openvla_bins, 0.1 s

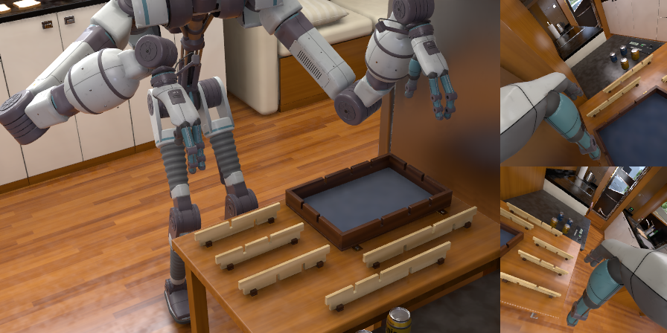R -153 -37 1724, 3 86 51, 41 45 -79, 119, tips 21 -14 152, 30 130 154, 6 130 155. L 458 -168 1831, 3 86 51, -41 -45 79, 119, tips 21 13 152, 30 -130 154, 6 -130 154. Base. Camera 1123, -3 -86 -51

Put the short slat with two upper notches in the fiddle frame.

128 128 128 128 128 128 255 128 128 128 128 128 128 128 128 128 128 128 128 128 128 128 255 128 128 128 128 128 128 128 128 128 128 121 128
